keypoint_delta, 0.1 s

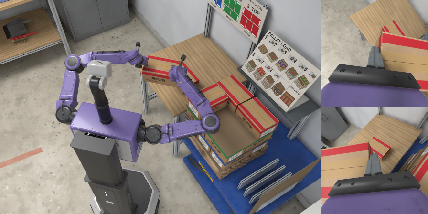R 100 1316 1272, 14 61 78, 98 4 -21, 0. L -122 1317 1329, 22 79 58, 96 -5 -29, 0. Base. Camera 1705, -1 80 60, 100 2 0

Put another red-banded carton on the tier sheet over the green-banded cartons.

R496500502499500501499500501 L505500499505500498496500501 B480500499
